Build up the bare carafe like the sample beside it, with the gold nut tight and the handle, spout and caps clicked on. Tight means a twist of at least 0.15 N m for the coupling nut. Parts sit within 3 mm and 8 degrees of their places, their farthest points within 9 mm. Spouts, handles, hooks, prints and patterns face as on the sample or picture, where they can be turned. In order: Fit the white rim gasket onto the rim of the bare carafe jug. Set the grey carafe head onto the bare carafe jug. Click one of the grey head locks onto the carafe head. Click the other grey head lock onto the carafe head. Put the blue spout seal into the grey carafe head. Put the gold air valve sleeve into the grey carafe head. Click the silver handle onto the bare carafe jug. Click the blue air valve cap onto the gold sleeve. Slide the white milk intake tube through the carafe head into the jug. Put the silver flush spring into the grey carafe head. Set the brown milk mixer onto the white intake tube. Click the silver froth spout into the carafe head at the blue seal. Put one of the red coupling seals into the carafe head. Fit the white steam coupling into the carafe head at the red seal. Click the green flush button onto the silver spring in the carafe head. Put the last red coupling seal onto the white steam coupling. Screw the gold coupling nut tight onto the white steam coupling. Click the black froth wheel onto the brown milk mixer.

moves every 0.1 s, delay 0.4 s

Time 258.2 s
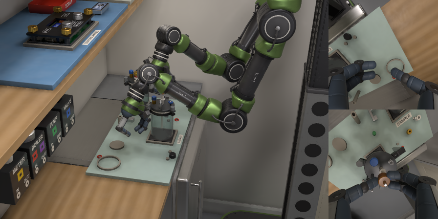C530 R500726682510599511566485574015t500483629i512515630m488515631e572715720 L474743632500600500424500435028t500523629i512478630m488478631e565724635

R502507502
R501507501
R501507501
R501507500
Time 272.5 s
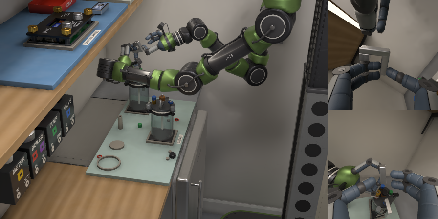C530 R481693729417528549541471586028t500477630i512522631m488522631e599727736 L470704739530476593545589508008t500513628i512488630m488488630e528697656

R487504508
hold
R499500501
hold
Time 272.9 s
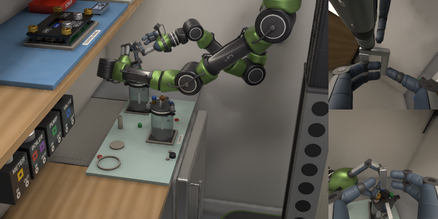C530 R477695731418528549542471586028t500477630i512522631m488522631e597727736 L471704739530477593545589508008t500513628i512488630m488488630e528698656

hold
hold
Rt500505500i500495500m500495500
hold
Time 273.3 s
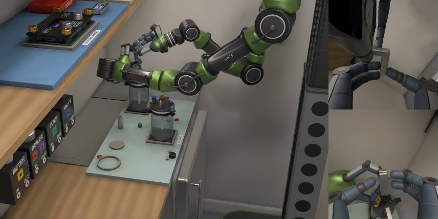C530 R474696733418528549542471586028t500477630i512522631m488522631e595726736 L470704739530477593545589508008t500513628i512488630m488488630e528698656

Rt500505500i500495500m500495500
Rt500505500i500495500m500495500
Rt500505500i500495500m500495500
Rt500505500i500495500m500495500
Rt500501500i500499500m500499500
